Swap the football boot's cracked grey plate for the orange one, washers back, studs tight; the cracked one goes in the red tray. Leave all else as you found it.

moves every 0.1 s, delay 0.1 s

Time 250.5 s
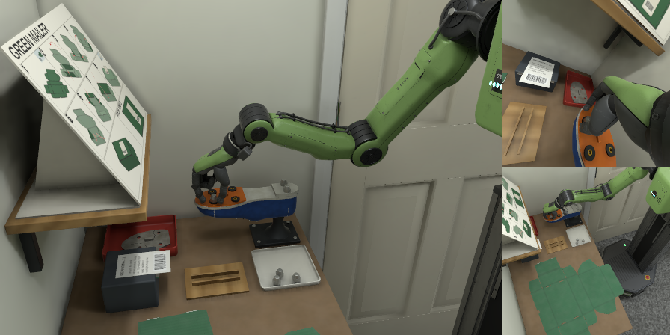C528 R472638472499600498403500524013t513527625i515566626m506544574r490540566e564611490

R497500528504504498500
R480503526504503497500t498499500
R477504509501501499500
R484499484497498501500
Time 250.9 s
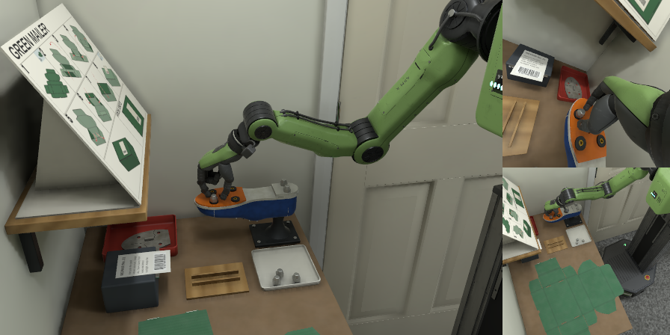C528 R472638479501600502404500527012t516528624i516566626m506544574r490540566e563610494

R498498472496497502500t502502500
R507498479497498502500t510505501
R509499493t517507501
R507501508502501499500t504503500
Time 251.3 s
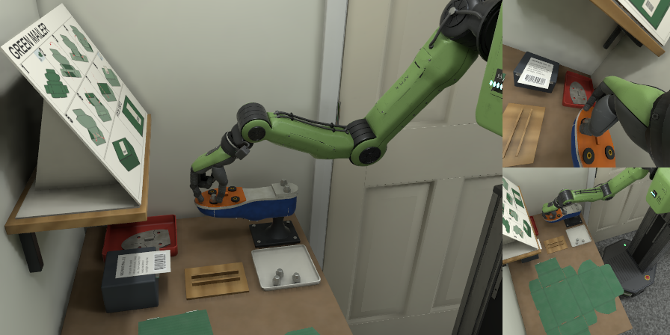C528 R470638472499600498403500524014t513526625i515566626m506544574r490540566e562610490

R505500513502502499500t500500499
R502499508t498499500
Rt498499500
hold
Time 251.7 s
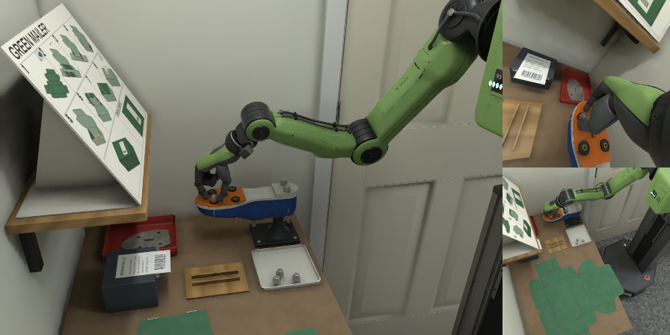C528 R472638476500600500403500526012t516528624i515566626m506544574r490540566e563610493

hold
hold
hold
hold
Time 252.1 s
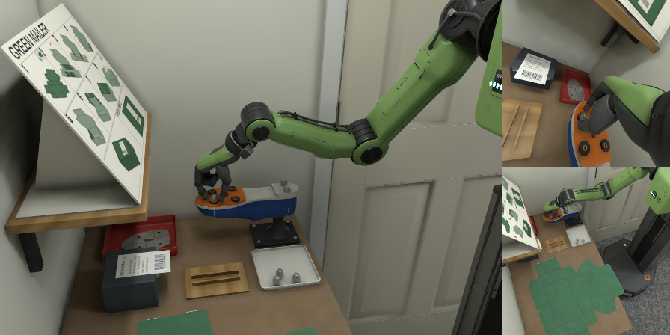C528 R472638476500600500403500526012t515528625i515566626m506544574r490540566e563610493

hold
R499500492499499500500
R499500486498498500500
R507500487498498500500
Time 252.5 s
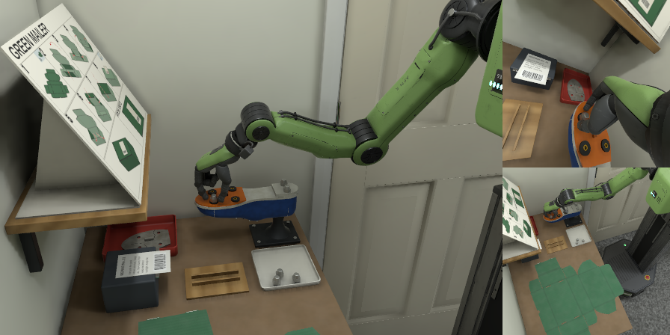C528 R472638474500600499403500525012t515528625i515566626m506544574r490540566e563611492

R515500494
R514500512502501500500
R504500527505504499500
R487502527505504498500
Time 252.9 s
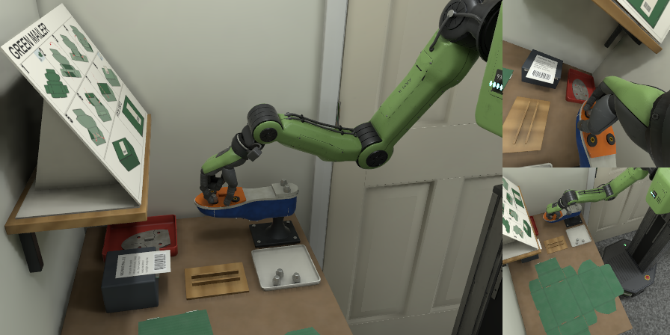C528 R476638472499600498403499524013t515528625i516567626m506544574r490540566e566612492

R476504520
R478501496498499500500
R493499474496497501500
R513498472496497502500
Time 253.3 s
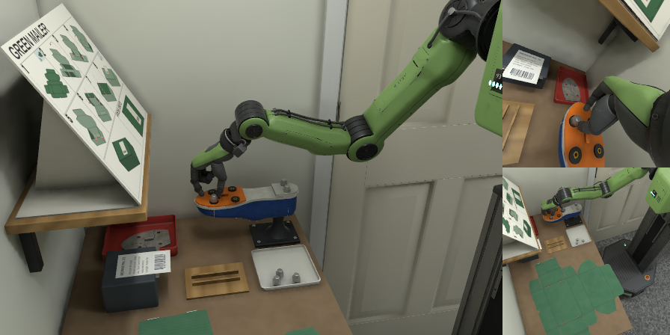C528 R469638479501600501404501526015t510524625i515566626m506544574r490540566e560609492

R525498482t515505501
R521500508502501500500t505503500
R507500527504504499500t501501500
R488501528504504498500
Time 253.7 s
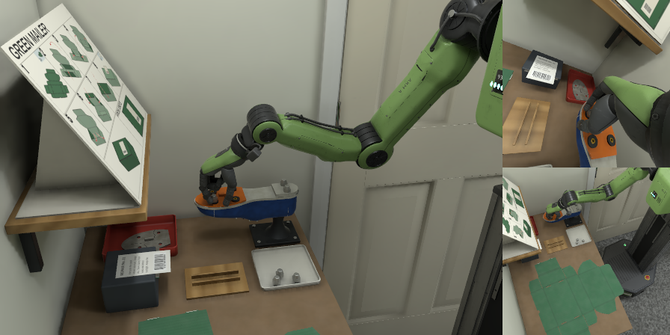C528 R475638472499600499403499524012t516528625i516567626m506544574r490540566e566612492

R477504519i497498499
R478501494498499500500t499500500
R491499475496497501500
R503498475496497502500
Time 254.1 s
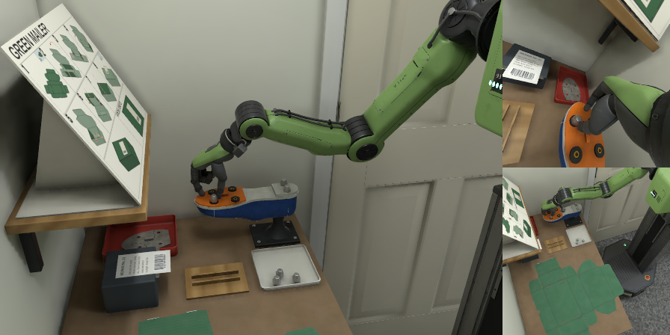C528 R469638479501600501404501527015t510524625i515566625m506544574r490540566e560609492

R509498485t515505500
R509500502501501500500t508506499
R506500513502502499500t501501499
R503500512t499499500
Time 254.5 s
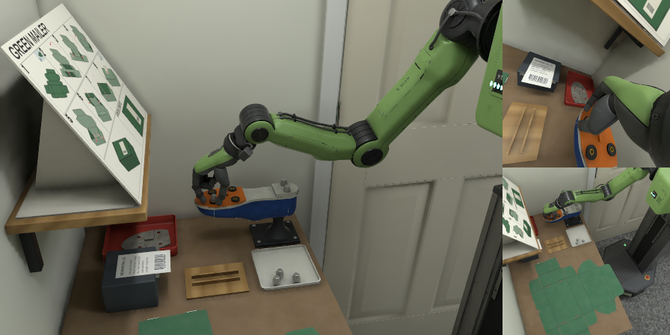C528 R471638472500600499403500524011t517529624i515565625m506544574r490540566e563611491

hold
hold
Rt499500500
hold
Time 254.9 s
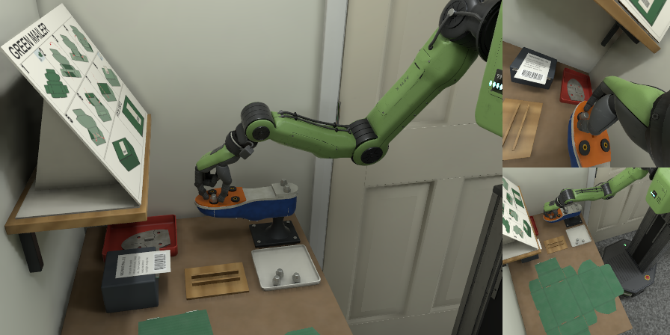C528 R472638475500600500403500526012t516528624i515565625m506544574r490540566e563610492

hold
hold
hold
R500496499
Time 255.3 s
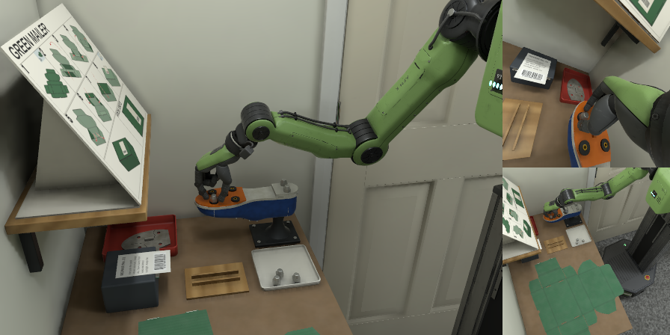C528 R472638476500600500403500526012t515528624i515565625m506544574r490540566e563610492

R500491500500501500500
R500485501
R501482500500501500500
R504484496
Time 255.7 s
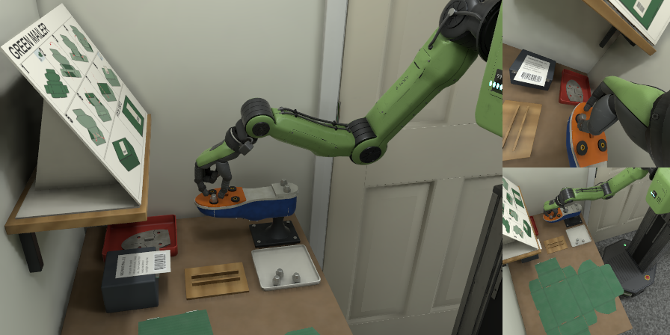C528 R472635476500600500404500527012t515528624i515565625m506544574r490540566e562610493

R510489491500498500500
R521495482500493500500
R532500473500489499500
R537502468500486499500
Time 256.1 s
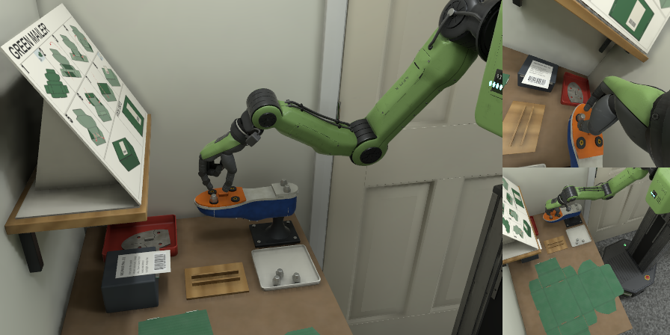C528 R477630472500600500403500523012t515528624i515566625m506544574r490540566e564611492

R539503466500484500500
R539505467500483500500
R539508468500483499500
R538517472500485499500
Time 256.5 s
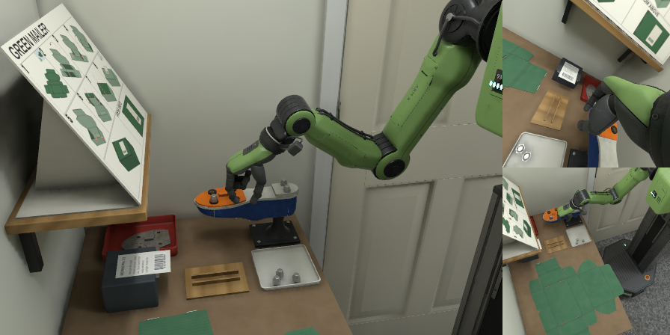C528 R493631458500600500400500500012t515528624i515566625m506544574r490540566e576618486

R537526477500486500500
R536532482500488500500
R534535485499490499500
R531538487499491499500
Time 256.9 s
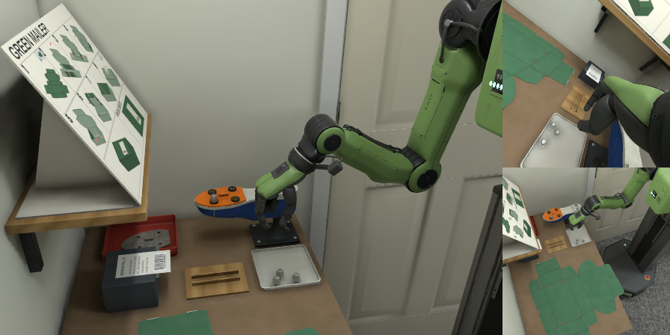C528 R509641449500600501402500479012t515528624i515566625m506544574r490540566e594623480

R528539489500492500500
R518537493500495500500
R509533496
R502525498
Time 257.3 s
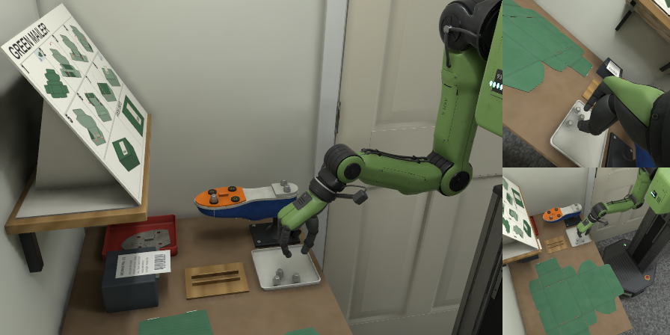C528 R521657445500600501405500468012t515528624i515565625m506544574r490540566e610623478

R501517499
R500508499
hold
hold
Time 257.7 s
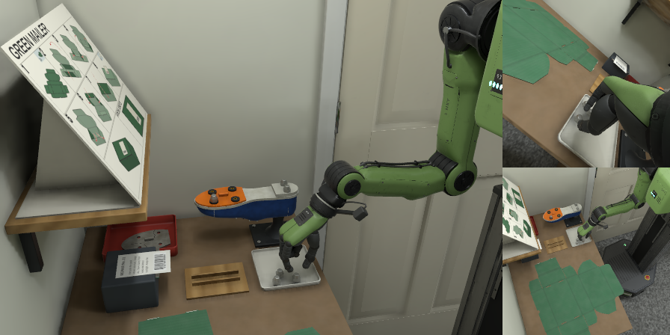C528 R521665444501600500405501468012t515528624i515565625m506544574r490540566e612623478

hold
hold
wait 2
R499505500
R498511499
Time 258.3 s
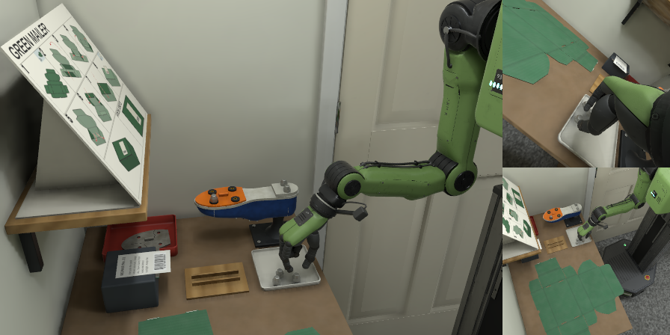C528 R521665444500600500405500468012t515528624i515565625m506544574r490540566e612623478

R498514499
R499513499500500501500
R500510500
R501507500
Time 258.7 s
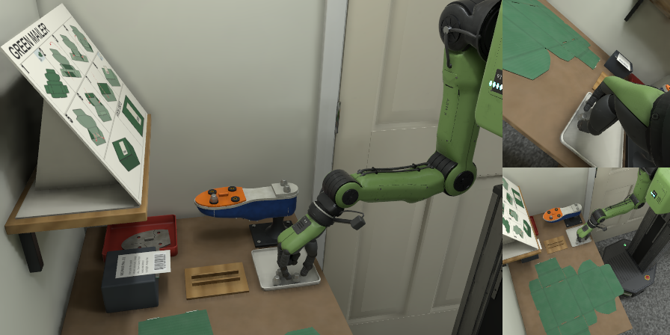C528 R520671444500600500405500468012t515528624i515565625m506544574r490540566e611623478

R500503500
hold
hold
Rt500503500i500497500
Rt500504500i500496500
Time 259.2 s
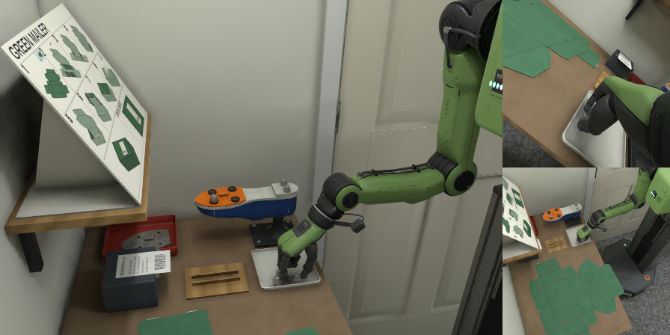C528 R520672444500600500405500468011t515528624i515565625m506544574r490540566e612623478

hold
Rt500503500i501496500
Rt500503500i501496500
Rt500499500i500499500
